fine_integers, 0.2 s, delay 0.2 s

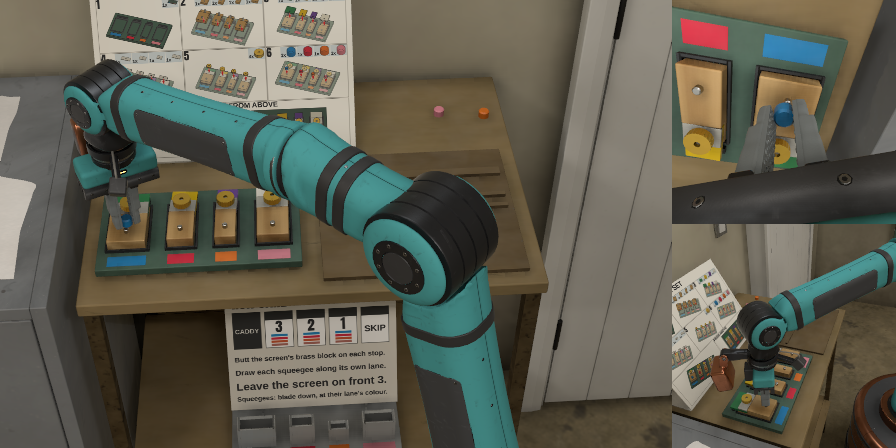R 667 335 65, 0 0 -100, -8 100 -1, 17. Camera -591 485 1211, 68 -26 -69, -37 -93 -1
66704,33463,6534,-1313,31369,-79,1663

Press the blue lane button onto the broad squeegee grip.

66592,33734,6052,-931,31380,33,38
